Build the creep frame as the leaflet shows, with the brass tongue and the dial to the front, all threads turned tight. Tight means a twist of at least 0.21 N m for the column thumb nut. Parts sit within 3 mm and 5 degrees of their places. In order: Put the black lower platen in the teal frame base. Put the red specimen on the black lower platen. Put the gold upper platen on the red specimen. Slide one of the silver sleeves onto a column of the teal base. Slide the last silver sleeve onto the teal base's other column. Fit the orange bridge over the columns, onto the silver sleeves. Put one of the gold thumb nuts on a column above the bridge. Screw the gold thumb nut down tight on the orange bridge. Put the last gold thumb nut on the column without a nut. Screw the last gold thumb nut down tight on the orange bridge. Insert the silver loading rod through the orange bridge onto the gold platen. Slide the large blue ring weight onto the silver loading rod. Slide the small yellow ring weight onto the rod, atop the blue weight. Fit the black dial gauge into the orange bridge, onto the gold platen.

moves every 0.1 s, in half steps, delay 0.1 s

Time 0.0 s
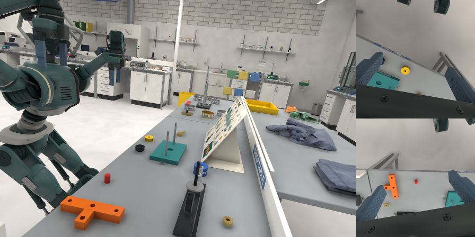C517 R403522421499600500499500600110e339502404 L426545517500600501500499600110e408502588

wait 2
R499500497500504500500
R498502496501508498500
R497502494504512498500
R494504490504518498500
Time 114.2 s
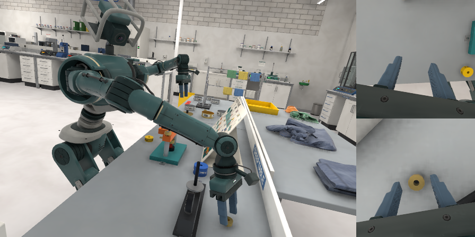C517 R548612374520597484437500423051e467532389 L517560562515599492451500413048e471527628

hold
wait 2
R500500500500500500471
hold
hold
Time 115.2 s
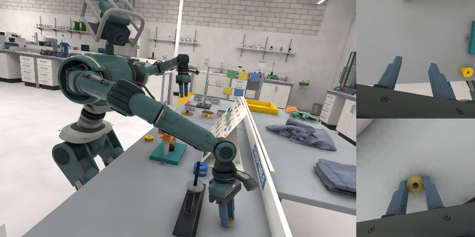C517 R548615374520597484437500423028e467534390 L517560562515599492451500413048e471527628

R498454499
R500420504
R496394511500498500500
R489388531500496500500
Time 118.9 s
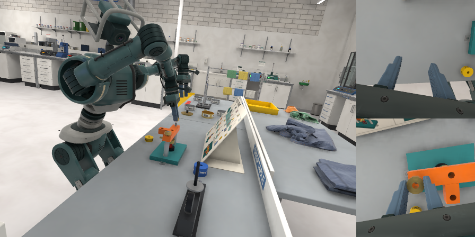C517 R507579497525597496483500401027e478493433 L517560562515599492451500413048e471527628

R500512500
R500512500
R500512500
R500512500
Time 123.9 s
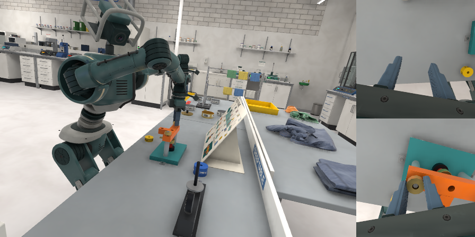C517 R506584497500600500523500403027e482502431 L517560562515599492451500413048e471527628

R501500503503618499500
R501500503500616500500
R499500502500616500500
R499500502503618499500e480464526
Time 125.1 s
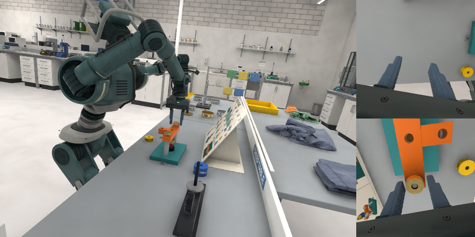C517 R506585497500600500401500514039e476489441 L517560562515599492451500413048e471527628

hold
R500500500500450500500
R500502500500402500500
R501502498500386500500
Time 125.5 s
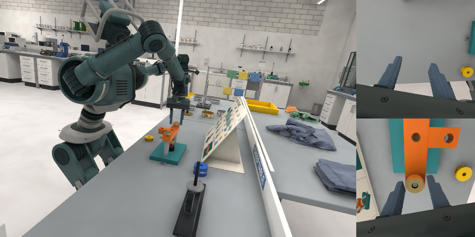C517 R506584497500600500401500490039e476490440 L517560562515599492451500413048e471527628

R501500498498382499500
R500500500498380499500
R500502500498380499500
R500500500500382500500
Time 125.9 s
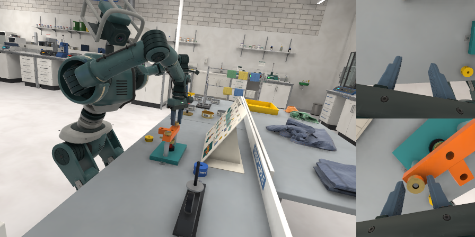C517 R506584497500600500435500424039e480497434 L517560562515599492451500413048e471527628

R498500499500384500500
R500500500500382500500
R500500500498382499500e508522491
R500500500498384499500
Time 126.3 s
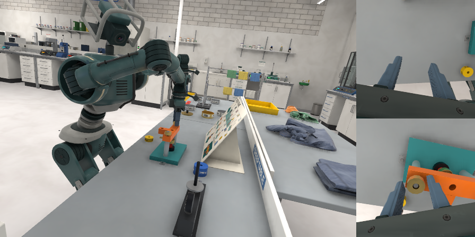C517 R506584497500600500529500404039e483504429 L517560562515599492451500413048e471527628

R500502500500384500500
R501502498500382500500
R501500498498382499500
R500500500498382499500
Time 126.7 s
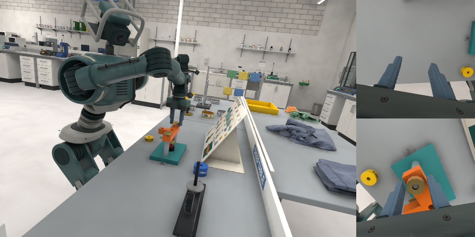C517 R506585497500600500592500461039e484509427 L517560562515599492451500413048e471527628

R500500500500382500500e504514498
R500500500499382502500
R500500500500380500500
R500502500500382500500
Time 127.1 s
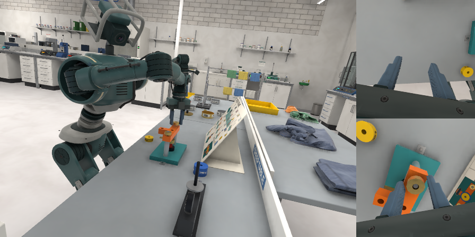C517 R506584497500600500593500536039e485513426 L517560562515599492451500413048e471527628

R500500500498382499500
R500500500498382499500
R500500500500390500483
R500500500499430502500
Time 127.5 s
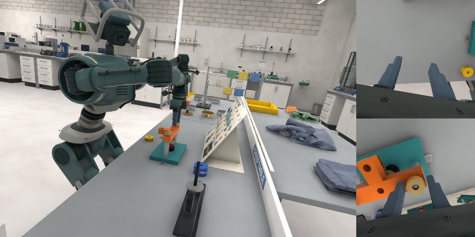C517 R506584497501600500522500598039e486518425 L517560562515599492451500413048e471527628

R500500500
R500500500500496500500
R498500499500508500500
R498500499500548500500e498486503
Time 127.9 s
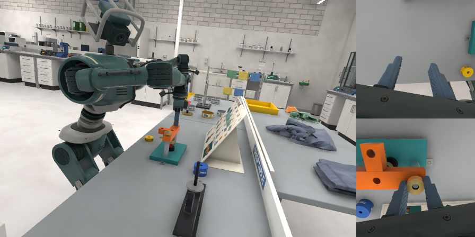C517 R506584497500600500502500600027e486519425 L517560562515599492451500413048e471527628

R498500499500592500500
R500500500500614500500
R500500500500620500500
R500500500500620500500
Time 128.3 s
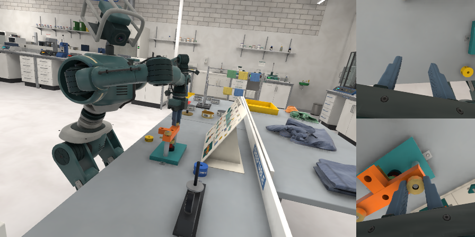C517 R506584497500600500554500584027e486517425 L517560562515599492451500413048e471527628

R500500500500618500500e495478504
R500500500501618498500
R500500500501620498500
R500500500501620498500
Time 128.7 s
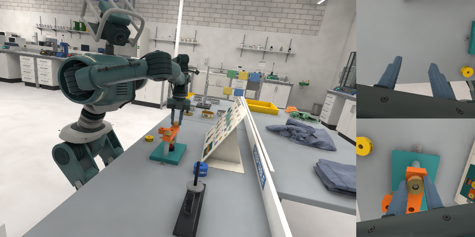C517 R506585497500600500600500500027e485513426 L517560562515599492451500413048e471527628

R499500502501618498500e493474508
R499500502503616499500
R499500502503618499500
R499500502500618500500e492472514
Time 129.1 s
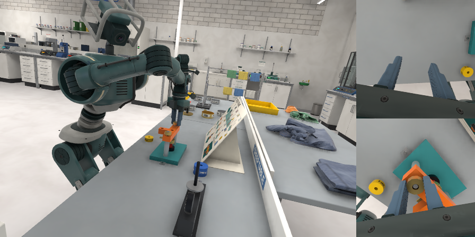C517 R506585497500600500564500423027e484508428 L517560562515599492451500413048e471527628

R499500502502618501500
R499500502502618501500
R499500502502616501500
R499500502502618501500e488468521
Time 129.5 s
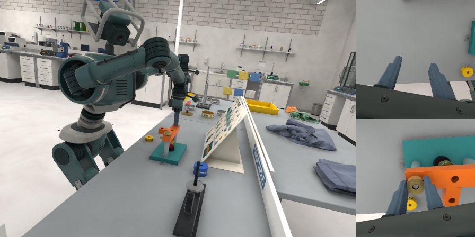C517 R506585497500600500481500402027e482502431 L517560562515599492451500413048e471527628

R499500502502618501500
R499500502502618501500
R499500502502618501500
R499500502500620500500
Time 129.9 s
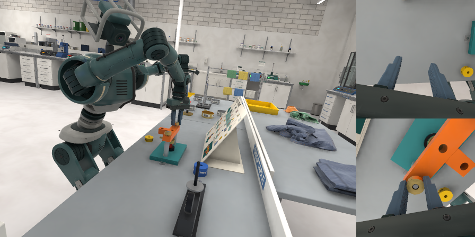C517 R506585497500600500412500452027e479495435 L517560562515599492451500413048e471527628

R499500502500610500512
R499500502501568498500
R500498500
R500498500500504500500
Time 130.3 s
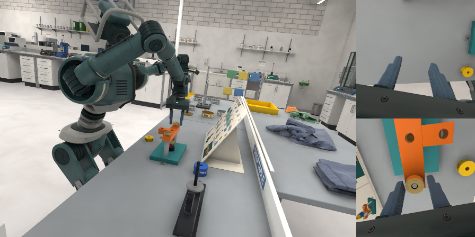C517 R506585497501600500401501514039e476490440 L517560562515599492451500413048e471527628

R500500500
hold
hold
hold
R500500500500450500500
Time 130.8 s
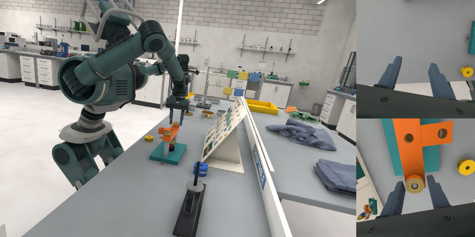C517 R506585497500600500401500514039e476489440 L517560562515599492451500413048e471527628

R500500500500402500500
R501500498500384500500
R501500498498382499500
R501500498498382499500
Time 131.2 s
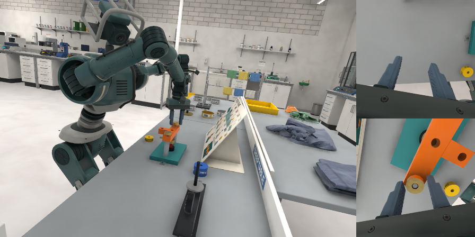C517 R506585497500600500409500459039e479494436 L517560562515599492451500413048e471527628

R500500500498380499500
R500500500500382500500
R500502500500384500500
R500502500498382499500
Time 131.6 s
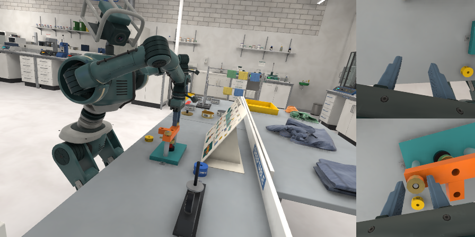C517 R506585497500600500474500403039e482501431 L517560562515599492451500413048e471527628

R500500500498380499500e508522491
R500500500500382500500
R501500498500382500500
R500500500498382499500
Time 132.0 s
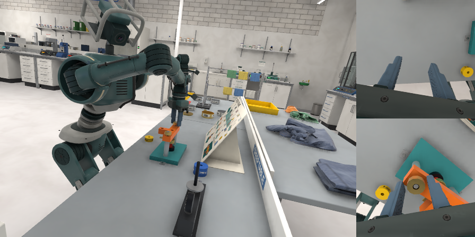C517 R506585497500600500567500425039e484507428 L517560562515599492451500413048e471527628

R500500500498382499500
R500500500499382502500
R500502500499382502500e503516495
R500502500500382500500
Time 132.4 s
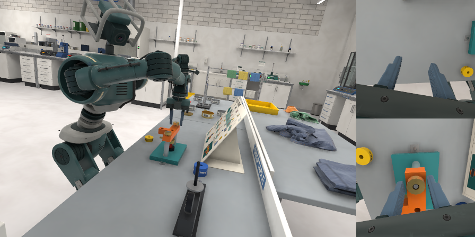C517 R506585497500600500600500504039e485513426 L517560562515599492451500413048e471527628

R500500500498382499500
R500500500500382500500
R500500500500382500500
R500500500500382500500
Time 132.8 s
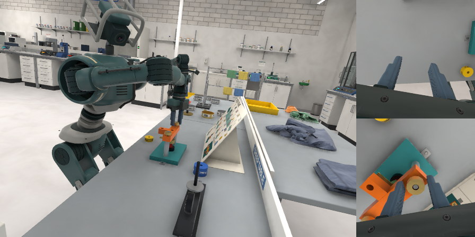C517 R506585497500600500561500579039e486516425 L517560562515599492451500413048e471527628

R500500500498390499483e501508498
R500500500500432500500
R500500500500474500500
hold
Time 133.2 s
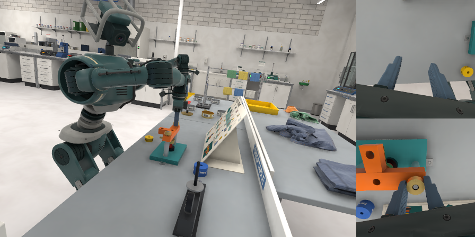C517 R506585497500600500502500600029e486519425 L517560562515599492451500413048e471527628

R500500500500508500500
R500500500500550500500
R500500500500594500500
R500500500500614500500
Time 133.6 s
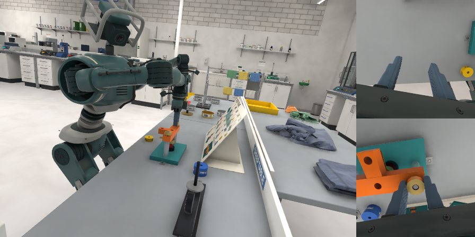C517 R506585497500600500525500597028e486519425 L517560562515599492451500413048e471527628

R500500500500618500500
R500500500502620501500e496480502
R500500500502618501500
R500500500500618500500
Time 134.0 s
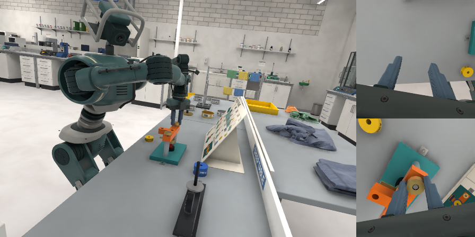C517 R506585497500600500590500543028e486515426 L517560562515599492451500413048e471527628

R500500500500618500500
R500500500500618500500e493474508
R500500500500618500500
R500500500500618500500
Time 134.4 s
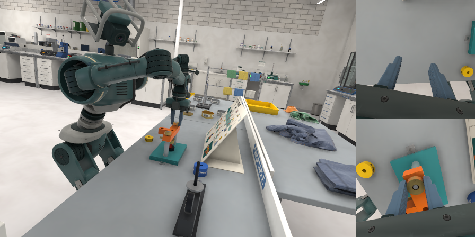C517 R506585497500600500590500457028e485511427 L517560562515599492451500413048e471527628

R500500500500618500500
R499500502500618500500
R499500502501620498500
R499500502503618499500e490468513
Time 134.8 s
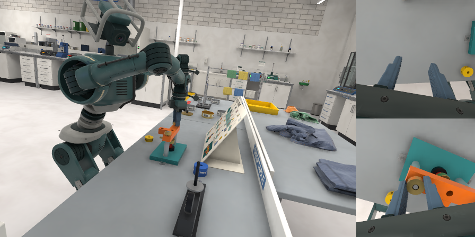C517 R507585497500600500524500403028e483506429 L517560562515599492451500413048e471527628

R499498502502616501500
R499498502502616501500
R499498502502618501500
R499498502500620500500
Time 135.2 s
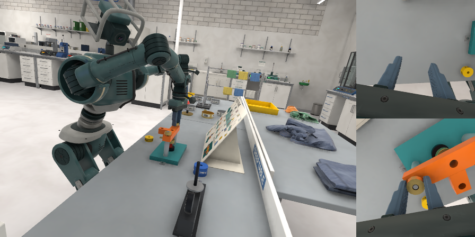C517 R506585497500600500451500413028e481500432 L517560562515599492451500413048e471527628

R499498502500620500500
R498498503500618500500
R498498503503608499511
R498498503503570499500
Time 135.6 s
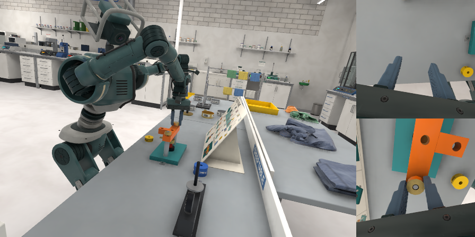C517 R506585497500600500400500493028e479493437 L517560562515599492451500413048e471527628

R500498500500524500500
hold
hold
R500500500500500500500
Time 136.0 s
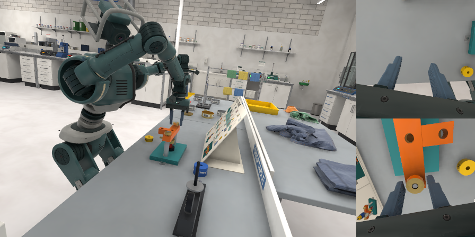C517 R506585497500600500401500514039e477491439 L517560562515599492451500413048e471527628

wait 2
R500500500500452500500
R500500500498402499500
R501502498498382499500
R500502500498382499500
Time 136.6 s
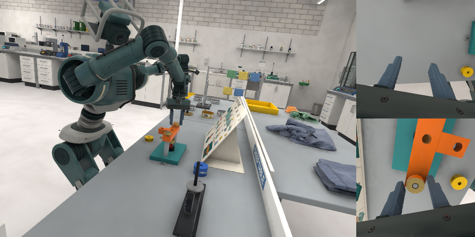C517 R506585497500600500405500468039e479494437 L517560562515599492451500413048e471527628

R500500500500382500500
R498500499499384502500
R501500498498384499500e508524486
R500500500498382499500
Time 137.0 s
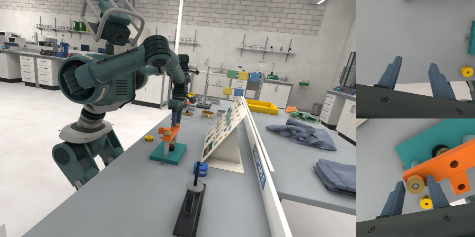C517 R506585497500600500463500407039e482501431 L517560562515599492451500413048e471527628

R500500500498380499500
R500502500500382500500
R500502500500382500500
R500500500500384500500
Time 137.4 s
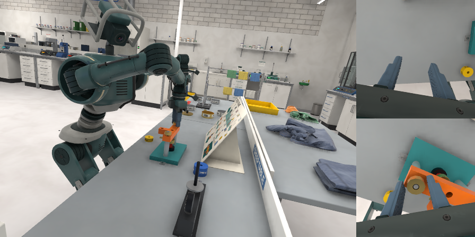C517 R506585497500600500549500413039e484507429 L517560562515599492451500413048e471527628

R500500500498382499500e504516493
R500500500498382499500
R500500500498382499500
R500500500499380502500
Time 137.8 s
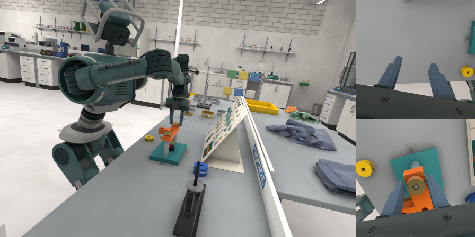C517 R506585497501600500596499471039e485511427 L517560562515599492451500413048e471527628

R500500500499380502500
R500500500500382500500
R501500498500384500500
R498502499498382499500e502512497
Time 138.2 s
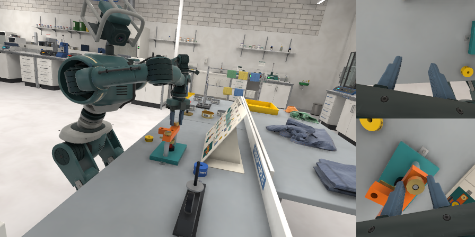C517 R506585497500600500583500556039e486516425 L517560562515599492451500413048e471527628

R500502500498380499500
R500500500499390502483
R500500500499430502500
R500500500500474500500
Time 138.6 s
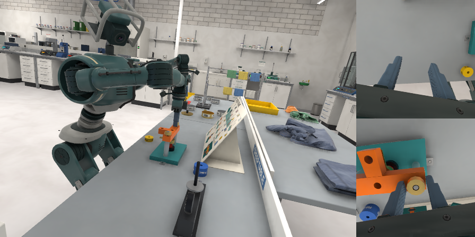C517 R506585497500600500506500600031e486519425 L517560562515599492451500413048e471527628

hold
R500500500500508500500
R500500500500550500500
R500500500500594500500e497486501
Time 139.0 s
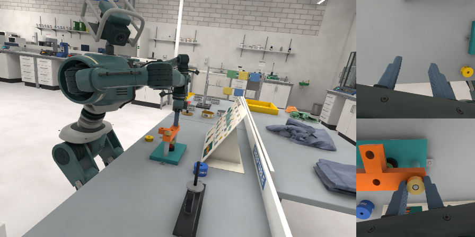C517 R506585497500600500507500600028e487520425 L517560562515599492451500413048e471527628

R500500500500614500500
R500500500500616500500
R500500500501620498500e495476504
R500500500501620498500
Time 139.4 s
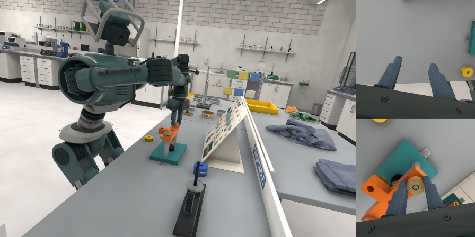C517 R506585497500600500579500562028e486517426 L517560562515599492451500413048e471527628

R500500500500618500500
R500500500500616500500
R500500500501620498500
R500500500501620498500
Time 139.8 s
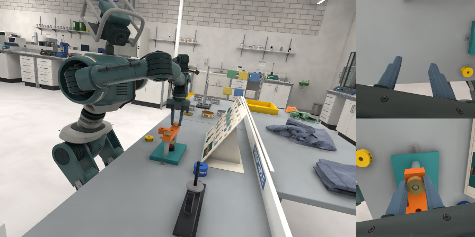C517 R506585497500600500599500490028e485513427 L517560562515599492451500413048e471527628

R500500500500618500500e493474508
R500500500502618501500
R500500500501618498500
R499500502500618500500
